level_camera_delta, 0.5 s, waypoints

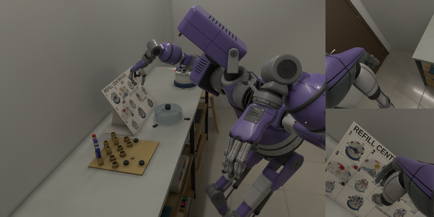R -174 494 1313, -1 100 1, -98 -1 18, 27, tips 15 26 125, 24 67 125, 6 68 125, -10 40 66. L 164 391 477, 0 100 0, 75 0 66, 96, tips 15 12 123, 21 -106 124, 4 -106 125, -13 -107 122. Base. Camera 731, -3 45 89, 100 7 0

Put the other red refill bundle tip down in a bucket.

R410483322499472499499t500500499i500500500m500500499r500500500 L500500500 B500500500
